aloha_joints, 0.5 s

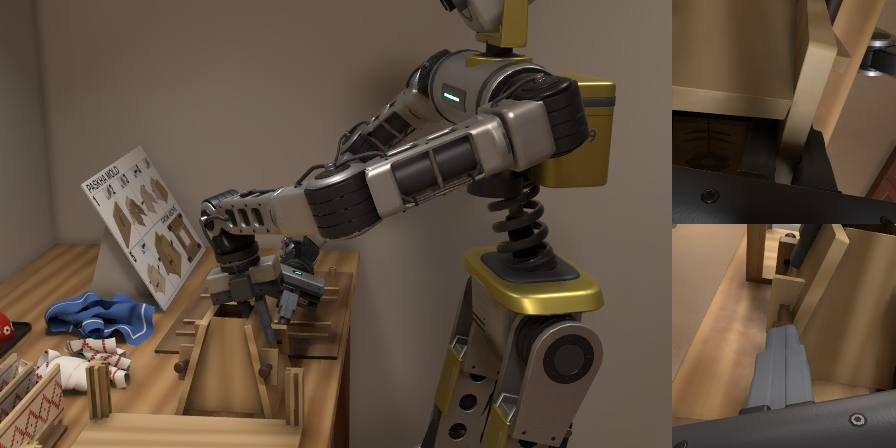R joints 32 53 -81 93 -7 29 -156, 369 -86 835, 25 93 -25, 92 -15 36, 0. L joints 71 8 -95 70 86 -87 137, 418 20 850, -25 7 -97, -93 25 26, 11. Torso joints 468. Base. Camera 524 1278 1388, -17 -95 -27, -98 17 0
[1.239, 0.148, -1.658, 1.217, 1.497, -1.519, 2.398, 0.10, 0.561, 0.928, -1.410, 1.629, -0.120, 0.515, -2.718, 0.00, 0.468, 0.000, 0.000, 0.000]

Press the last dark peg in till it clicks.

[1.237, 0.135, -1.657, 1.221, 1.498, -1.509, 2.417, 0.00, 0.556, 0.935, -1.405, 1.632, -0.124, 0.521, -2.716, 0.00, 0.468, 0.000, 0.000, 0.000]
